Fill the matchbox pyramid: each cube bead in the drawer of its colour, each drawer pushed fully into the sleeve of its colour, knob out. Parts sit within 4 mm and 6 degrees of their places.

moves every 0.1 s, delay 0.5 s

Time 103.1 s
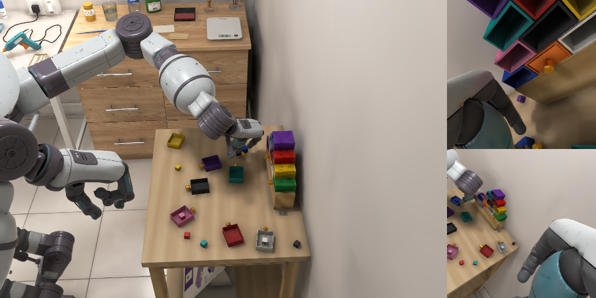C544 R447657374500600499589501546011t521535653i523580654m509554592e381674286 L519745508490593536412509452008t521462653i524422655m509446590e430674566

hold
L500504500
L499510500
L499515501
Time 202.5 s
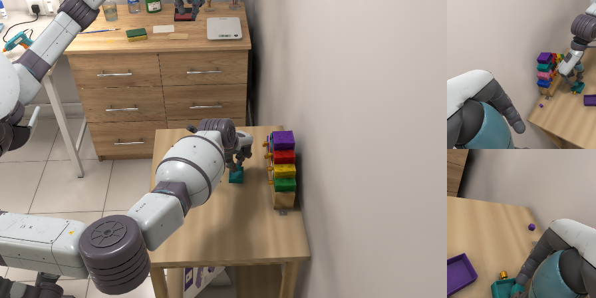C544 R510745487499600499564501577002t521542653i524574655m509555582e450676361 L473655572500600500416500555012t521464653i523419655m509446593e371674612

R500511499
R500512499t501504499i500496499m500501499
R500510500499501500500t500501500i500499500m500500499
R500507500t500499500i500501500m500499500
R500504501m500499501
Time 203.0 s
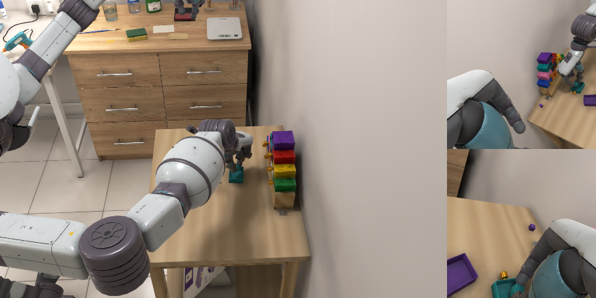C544 R510745487499600500564501577002t521542653i524574655m509555582e450676361 L473655572500600500416500555012t521464653i523419655m509446593e371674612

R500502500t500499500i500501500
Rt500499500i500501500
Rt500498500i500502500
hold
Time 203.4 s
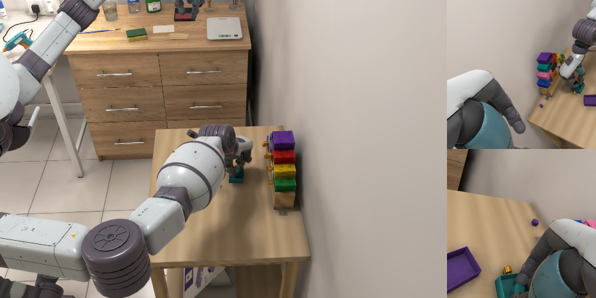C544 R510750486499600499565501576003t521541653i524575655m509555581e451679361 L473655572500600500416500555012t521464653i523419655m509446593e371674612

Rm500500503
Ri499502500
Rm500500502
hold
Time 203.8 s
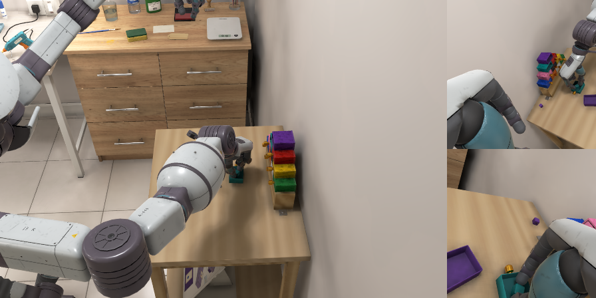C544 R510751486499600499565501576005t521540653i524576655m509554582e451679361 L473655572500600500416500555012t521464653i523419655m509446593e371674612

Rt500498500i500502500
Rt500500501i500499500m499500508
Rt500504500i500496500
R500501500501501500500
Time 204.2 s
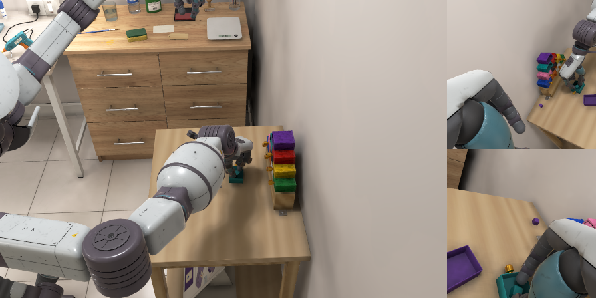C544 R510751487499600499565501576006t521539653i524577655m509554584e451679361 L473655572500600500416500555012t521464653i523419655m509446593e371674612

R501502500501502500500t500501500i500499500
R501501500500502500500t500502500i500499500m500500499
R501500500m500500498
R500500500500499500500
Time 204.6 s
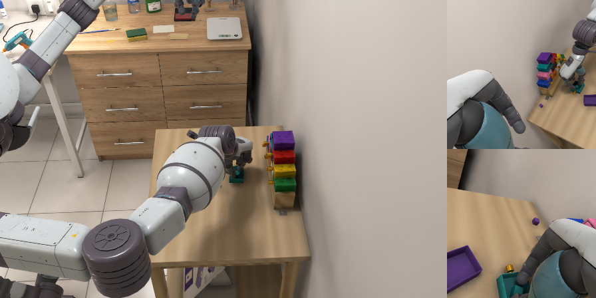C544 R510751486499600499565501576005t521540653i524577655m509554589e451679361 L473655572500600500416500555012t521464653i523419655m509446593e371674612

R500500500500490500500t500502500i500498500m500500498e500502499
R500500500500481500500
R500500500500474500500
R499501500500470500500t500502499i500498499e504541501
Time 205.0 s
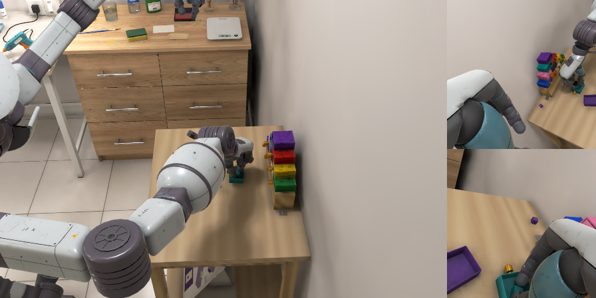C544 R511751487499600499567501575001t521543653i524574655m508554592e451679361 L473655572500600500416500555012t521464653i523419655m509446593e371674612

R500500500501469500500e505553506
R500502500501472501500t500501500
R500501500500479501500
R500500500499489500500
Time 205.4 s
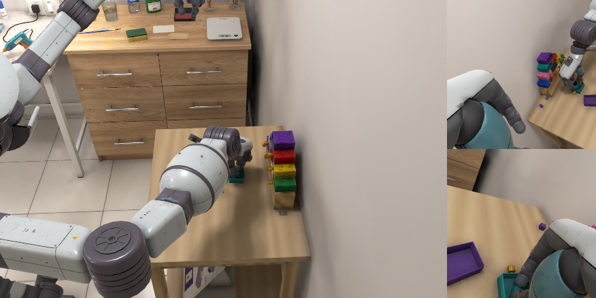C544 R511751487500600499556501583000t522544653i524573655m508554590e451681361 L473655572500600500416500555012t521464653i523419655m509446593e371674612

hold
R500501500
hold
hold
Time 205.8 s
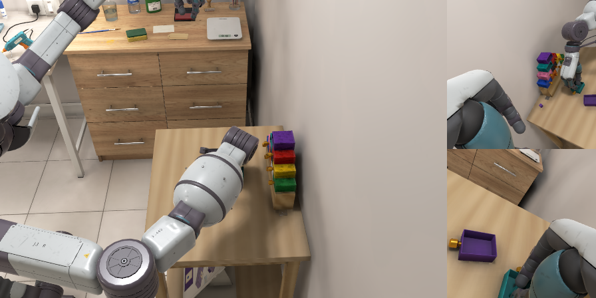C544 R510751487500600500516500599000t522546653i524571654m508554590e453698363 L473656572500600500416500555012t521464653i523419655m509446593e371674612

R500501500500490500500
R499501500500481500500
R499502500500485501500
hold
hold
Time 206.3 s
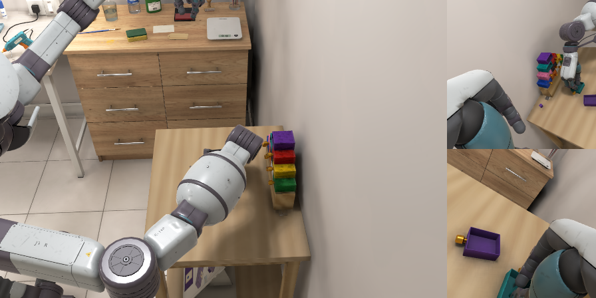C544 R510750487500600499506501600000t522546653i524571654m508554590e453700365 L473655572500600500416500555012t521464653i523419655m509446593e371674612

hold
R500501500500494500500
R500501500500489500500
R500502500500491500500
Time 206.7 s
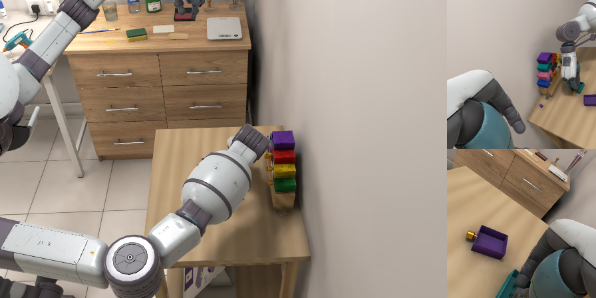C544 R510750487499600500488500599000t522546653i524571654m508554590e454703369 L473655572500600500416500555012t521464653i523419655m509446593e371674612

hold
hold
R500494500
R500486500500501500500t500499500
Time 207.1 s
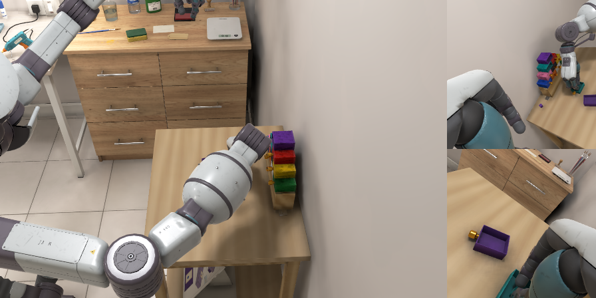C544 R510750487499600500484500599000t522546653i524571654m508554590e454703370 L473655572500600500416500555012t521464653i523419655m509446593e371674612

R500482501500506499500t500495500i500504501m500500502
R499483502501512497500t499492500i499507501m500500503e497486485
R499489504502521495500t500493500e495483477
R500496505502528493500t500496500
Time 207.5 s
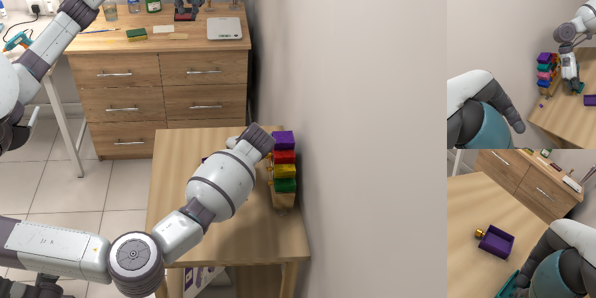C544 R510750487499600500476500597000t522546653i524571654m508554590e455704373 L473655572500600500416500555012t521464653i523419655m509446593e371674612

R499501506501531492500
R499500507500531492500
R498501507499531492500e498483496
R498502508499532491500e502503506
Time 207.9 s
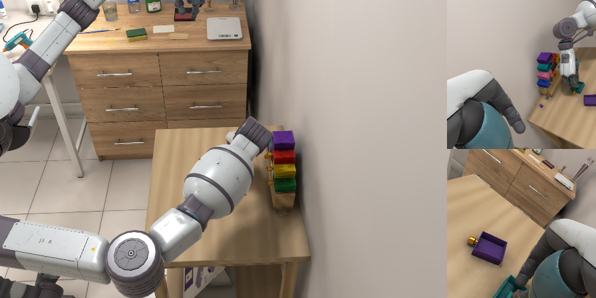C544 R510745487500600500482500598000t522543653i524573655m508554591e454700370 L473656572500600500416500555012t521464653i523419655m509446593e371674612

R499503509498534491500e505511515
R501503510496535491500e508502529
R502501511494536492500e509491540
R501501511493536492500e509487550
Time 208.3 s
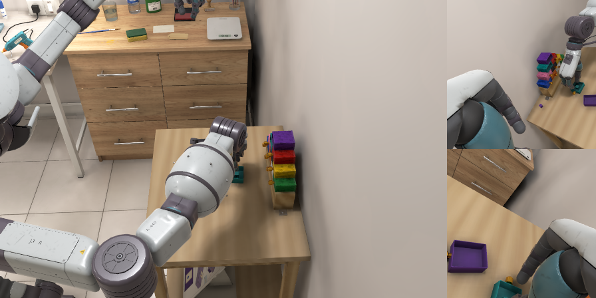C544 R510744489511599498527499596008t521538653i523578655m508554593e452691362 L473655572500600500416500555012t521464653i523419655m509446593e371674612

R501502511492537493500e508489559
R501503511491537494500e506493567
R503504510491535495500e502494566
R503503509491531496500
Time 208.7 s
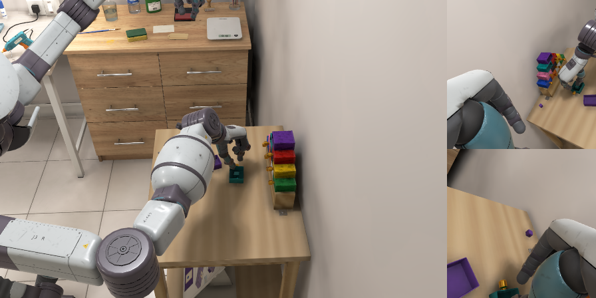C544 R510744492519597487569496572008t521538653i523578655m508554593e454692368 L473655572500600500416500555012t521464653i523419655m509446593e371674612

R502501506492525498500
R500501504494517499500
R501500502497509499500
hold
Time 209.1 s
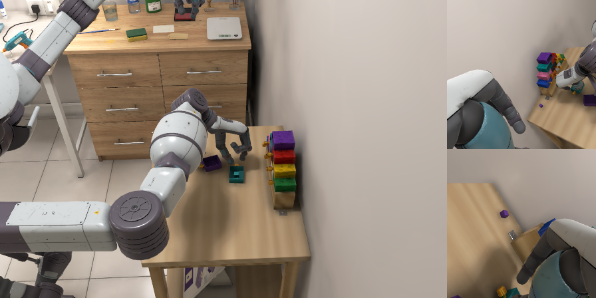C544 R511745495516593468596493528008t521538653i523578655m508554593e457688391 L473655572500600500416500555012t521464653i523419655m509446593e371674612

hold
hold
hold
R499505500
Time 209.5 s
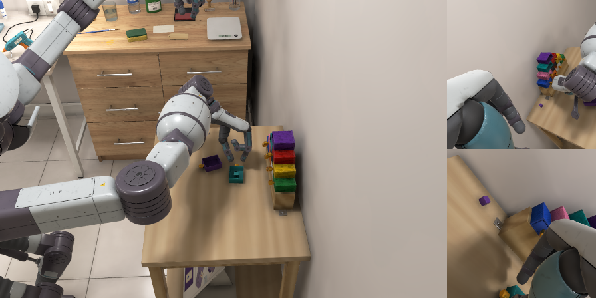C544 R511746498505589455599491493008t521538653i523578655m508554593e456688411 L473655572500600500416500555012t521464653i523419655m509446593e371674612

R499509500
R500514500499501500500
R500515499t500502500i500497500
R499515499500500500500t500505500i501495500e501505501
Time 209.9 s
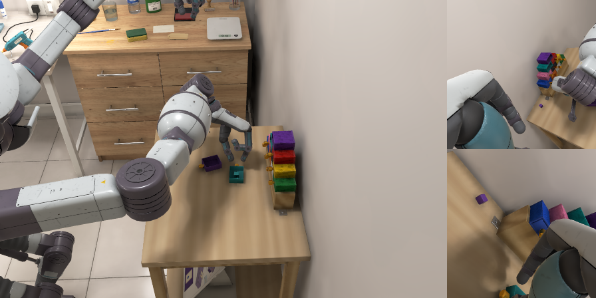C544 R511746498504589454599491490008t521538653i523578655m508554593e455689413 L473655572500600500416500555012t521464653i523419655m509446593e371674612

R500511499
Rt500501500
Rt501504499i501494498m500500499
Rt502509497i502489496m500500496
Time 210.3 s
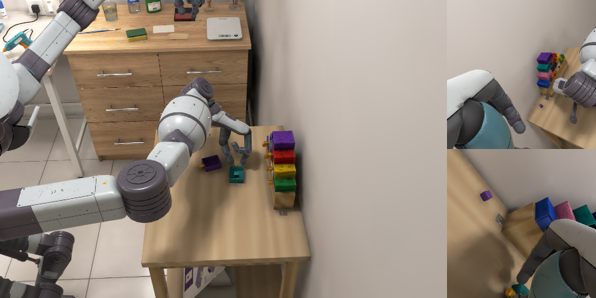C544 R511749498504589454599490490008t521538653i523578655m508554593e455691414 L473655572500600500416500555012t521464653i523419655m509446593e371674612

Rt502513496i502486495
R500497499m500500496
R500492499501500500500m501500496
R500488500t502510497i501490497m501500496
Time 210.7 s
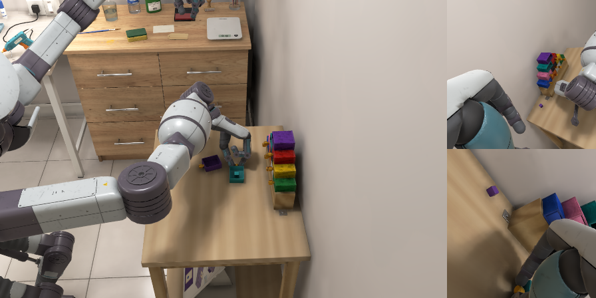C544 R511753498504589454599490490002t521542653i524574655m508554593e456692414 L473655572500600500416500555012t521464653i523419655m509446593e371674612

R500487500t502506499i501495499m500500496
R500491500t502505499i501496499m500500496
Rm500500496
Rt501505499
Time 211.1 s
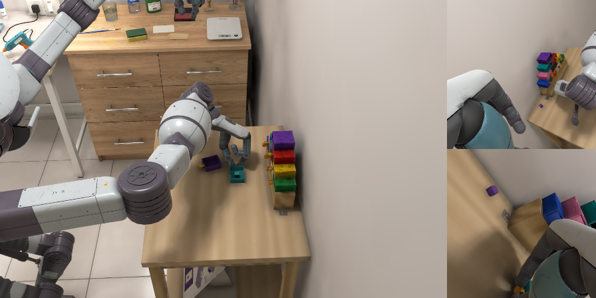C544 R511752497504589454599491490000t520543652i525571654m508554588e456692413 L473655572500600500416500555012t521464653i523419655m509446593e371674612

Rm500501498
R500499500
R500495500499500500500
R500491500498498500500
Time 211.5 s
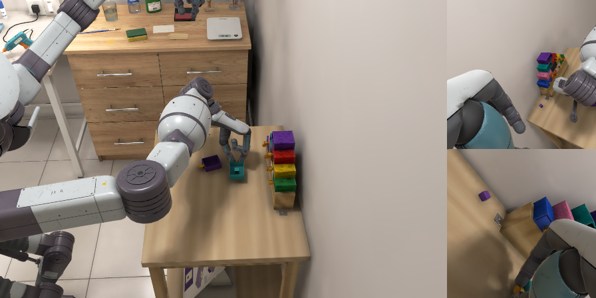C544 R511748497504589455599491490000t521543653i525572655m509554583e456690413 L473655572500600500416500555012t521464653i523419655m509446593e371674612

R499489500497494500500
R498488498498489499500e500485485
R497486495499482499500
R496485493500475500500t501506498i500494498
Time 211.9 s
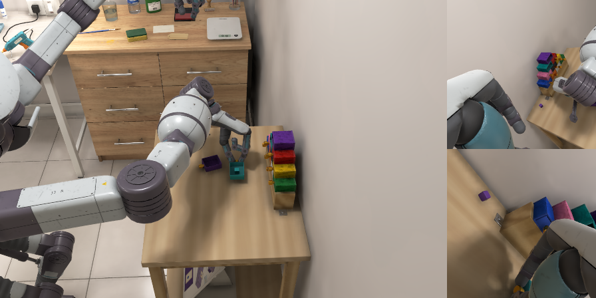C544 R511748497504589454599491490001t521542653i525572655m509555580e456690413 L473655572500600500416500555012t521464653i523419655m509446593e371674612

R495485491500471501500t501507498i501493498m500500499
R495484490500469501500t501509497i501492497e498488447
R495483490501468500500t501510497i501490497e495488444
R495482490501468500500t501511497i501489497
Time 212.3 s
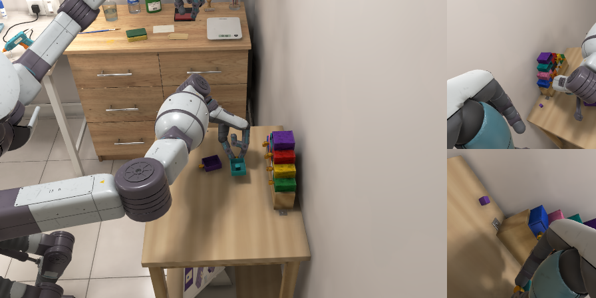C544 R511743497510587452599489502001t521542653i525572655m509555580e456686411 L473655572500600500416500555012t521464653i523419655m509446593e371674612

R496483490501468501500t502512496i502488496
R496484490501468501500e490500448
R497483489501467501500t502513496i502487495e488500450
R497483489501467501500i502487496e487500455
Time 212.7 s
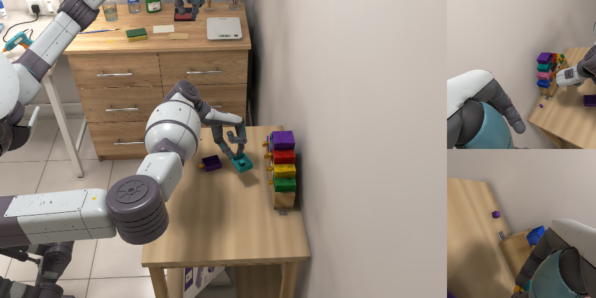C544 R510737494529587460590490543000t521543653i524572655m509556579e456681392 L473656572500600500416500555012t521464653i523419655m509446593e371674612

R498481489501468501500e486499458
R498482489501468501500e487499465
R501484490501471501500
R505485491501475501500
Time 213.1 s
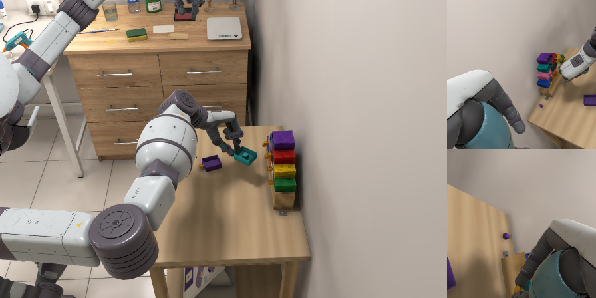C544 R508729490544587477560490579000t521543652i524571655m509555579e453678370 L473656572500600500416500555012t521464653i523419655m509446593e371674612

R513490494501481501500
R520493497500488501500
R520497499500494501500
R515499500500498501500
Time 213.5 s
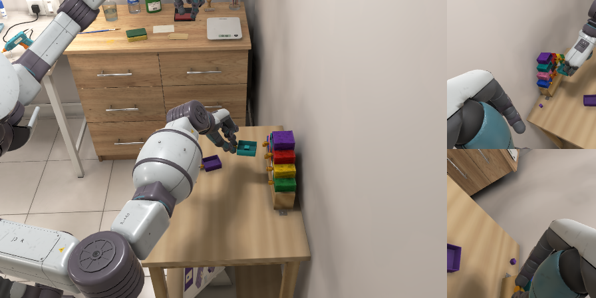C544 R507722487549587499518491598000t521543652i524571655m509555579e448678353 L473655572500600500416500555012t521464653i523419655m509446593e371674612

R508500500
Rt501509498i501491497m500501499e500498501
Rt501505499i501495498
R500500500
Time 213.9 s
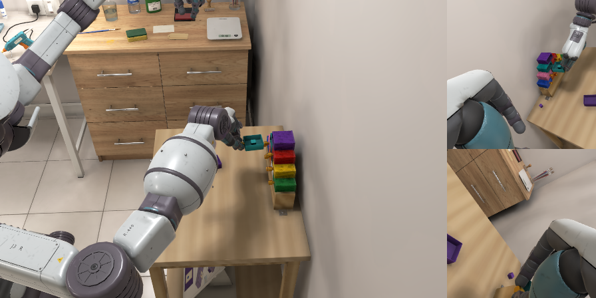C544 R513718485547588511494491599000t521543652i524571655m509555579e447681350 L473655572500600500416500555012t521464653i523419655m509446593e371674612

Rm500499501
R503501500501500501500
R506500500502499502500
R507500500
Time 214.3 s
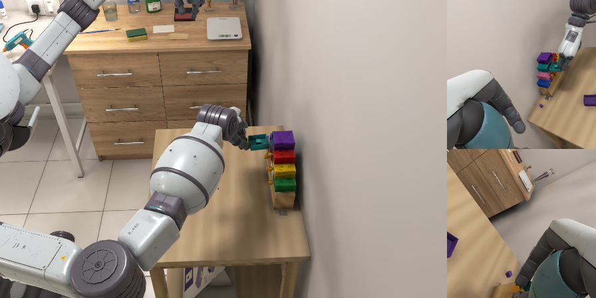C544 R516718485546588511493491599000t521543653i524571655m509556579e448682352 L473655572500600500416500555012t521464653i523419655m509446593e371674612

R506500500
R504500498
R502500497
R502500500500504500500
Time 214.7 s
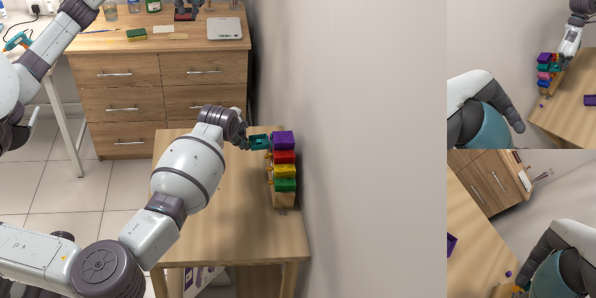C544 R516718485545588512493490599001t521542653i524572655m509555579e448682352 L473655572500600500416500555012t521464653i523419655m509446593e371674612

R503499505500508500500e500488504
R502499506500506499500e500488504
hold
hold
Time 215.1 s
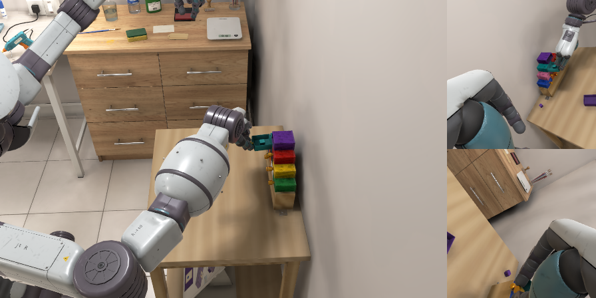C544 R519719485544589513493489599001t521542653i524572655m509555579e448684353 L473655572500600500416500555012t521464653i523419655m509446593e371674612

hold
hold
hold
R504501502498503499500
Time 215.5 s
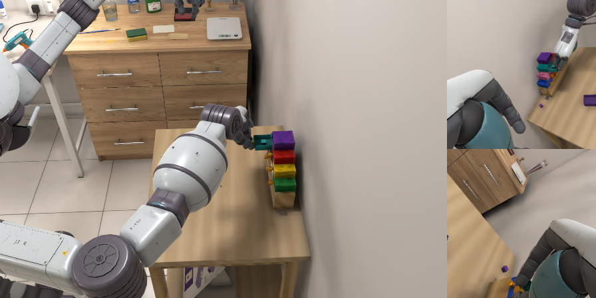C544 R520718486546588510500489599001t521542653i524572655m509555579e448681354 L473655572500600500416500555012t521464653i523419655m509446593e371674612

R508502504497505498500
R513502504497504498500t501507498
R518501502
R520500500
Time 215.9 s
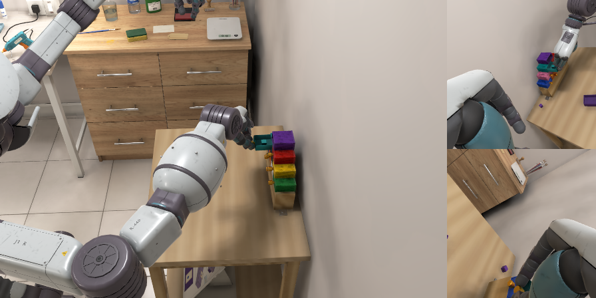C544 R520718486546588510500489599001t521542653i524572655m509555579e448681353 L473655572500600500416500555012t521464653i523419655m509446593e371674612

R518500500t501506499
R514500500
R511500500t501504499i501496499e502499506
R507500500t500502500i500499500
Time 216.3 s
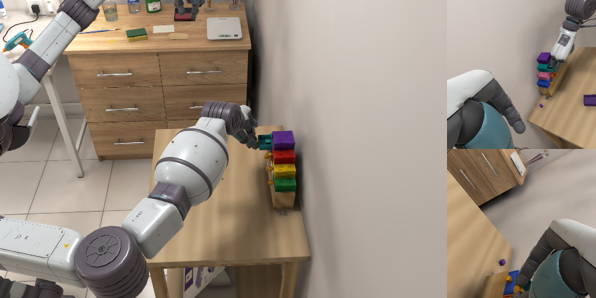C544 R524719487548588504505492600000t521543653i524572655m509555579e449679357 L473655572500600500416500555012t521464653i523419655m509446593e371674612

R504500500t500500499i500501500
R502500501t500499500
Ri500501500
Rt500499500i500501500
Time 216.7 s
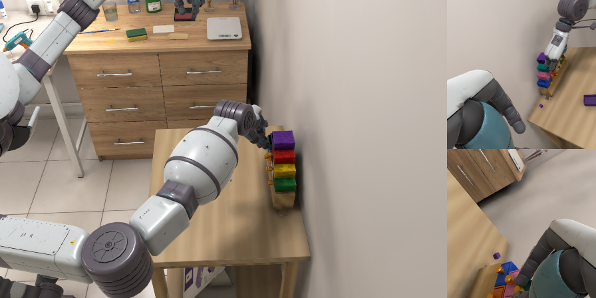C544 R531719488548588505505492600000t521543653i524572655m509555579e451681361 L473655572500600500416500555012t521464653i523419655m509446593e371674612

Rt500497500i499503500
Rt500494500i499506500m500500502
Rt500493500i499506500m500497505
Rt500496500i499506500m500499508
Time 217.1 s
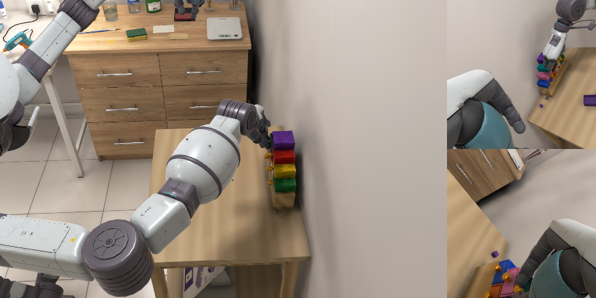C544 R532719488548587504505492600002t521541653i524573655m509555579e451680362 L473655572500600500416500555012t521464653i523419655m509446593e371674612

Rt501500500i499505500m500500505
Rm500500503
Rm500500503
R499500500i499503501 L501501500
R493499500m500500503 L504505498500502500500
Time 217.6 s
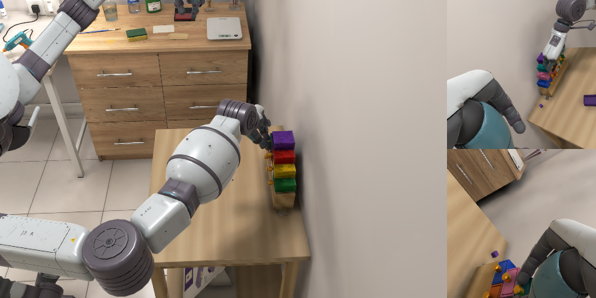C544 R532719488548587504505492600008t521537653i524577655m509555580e451680362 L473655572500600500416500555012t521464653i523419655m509446593e371674612

R485497498m499500503 L508510494501504499500
R475492490500502501500i500499500 L515519489502507499500
R469486479500505503500i500498499m500501502e487484472 L522527484503511498500e509503497
R467480467500509505500m500501502e482479466 L528535480503514497500e515505495
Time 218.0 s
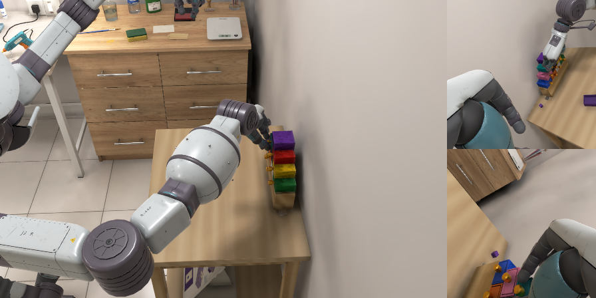C544 R532719488548587505505492600011t521536653i523581654m509553588e451680362 L473655572500600500416500555012t521464653i523419655m509446593e371674612

R468476460500511506500i500498500e480478464 L531539477503516496500
R468476457500512507500e477481462 L533542477503517496500
R469476456501512507500e475483462 L534542478503517496500
R468475455501512507500e473483463 L533542477503517495500
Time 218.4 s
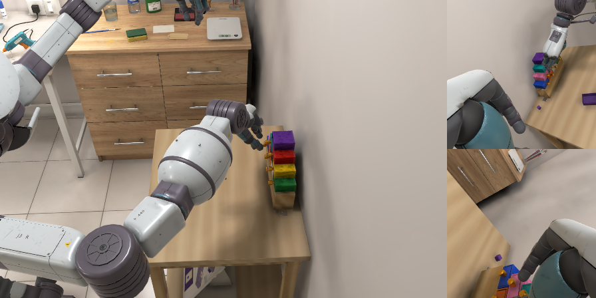C544 R526717486548588504506492600012t522536653i523583655m508553591e450679358 L476660570501600501420500560012t521464653i523419655m509446593e373675612

R468474455501512507500e472484465 L533542477503517495500
R468474456501512507500e471486466 L532541478502517495500
R469475456501512507500e471489468 L532541478502517495500
R469475455501512507500e469489469 L533541478502517495500
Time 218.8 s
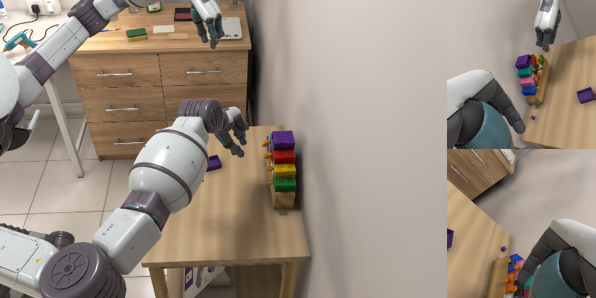C544 R513708470542591497521493598011t522536653i523581655m508554593e441670342 L490676561507600505435500576012t521464653i523419655m509446593e380678609

R468474455501511507500e472499470 L533542478502517495500
R468474455502512507500e474507471 L533542478501517494500
R469476455502512507500e473507472 L533542478501517494500
R469476455502512506500e474510474 L533542478501517495500
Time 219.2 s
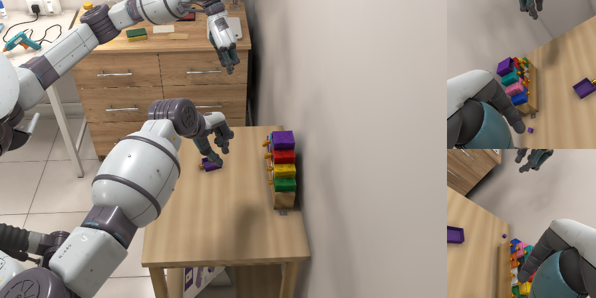C544 R498696448532594492541494591011t522536653i523580655m508554593e429664326 L506696551516599507459500591012t521464653i523419655m509446593e391683605

R469474455502512506500e472507475 L532540478500516495500
R468475454503512506500e471508476 L532541479500516494500
R468474454503512506500e472509478 L532541479500517494500
R468475454503512506500e472508480 L530537481500515495500
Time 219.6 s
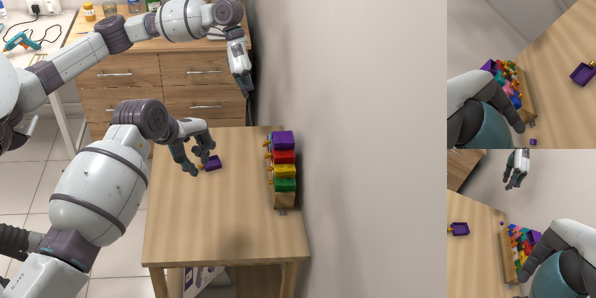C544 R484686429522597490556496583011t522536653i523580655m508554593e417663312 L520713542524597504484500599012t521464653i523419655m509446593e403689597

R469475454503512506500e475513481 L526533483500513496500
R468475454503511506500 L518523488500509497500
R468476454504511506500 L510514493500505498500
R469475457504511505500 L504505498500502498500
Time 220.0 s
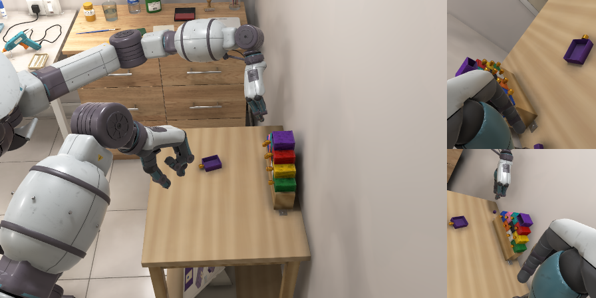C544 R471675410514599491570497571011t522536653i523580655m508554593e405667301 L535731532532595497509501600012t521464653i523419655m509446593e417697586

R471477462503510504500 L501501499
R480484472502507503500
R489490483501504503500
R496496492500502502500
